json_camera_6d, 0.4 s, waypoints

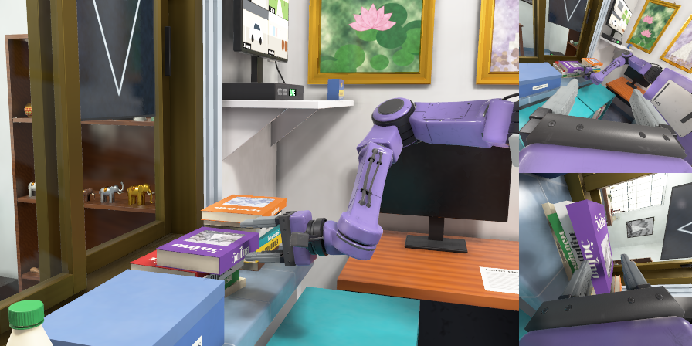R -17 130 1043, -91 9 40, -13 -99 -8, 55. L 281 -32 483, -25 -7 97, 95 -23 23, 94. Camera 410, 1 -99 -14
{"right": {"position": [-0.017, 0.130, 1.043], "rotation": [-0.385, 0.129, -0.914, -0.131, -0.988, -0.084], "gripper": 0.055}, "left": {"position": [0.281, -0.032, 0.483], "rotation": [-0.208, -0.970, -0.123, 0.946, -0.231, 0.228], "gripper": 0.094}}

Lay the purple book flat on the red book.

{"right": {"position": [-0.057, 0.116, 1.057], "rotation": [-0.372, 0.127, -0.919, -0.280, -0.960, -0.019], "gripper": 0.055}, "left": {"position": [0.282, -0.032, 0.483], "rotation": [-0.208, -0.971, -0.123, 0.946, -0.231, 0.229], "gripper": 0.094}}
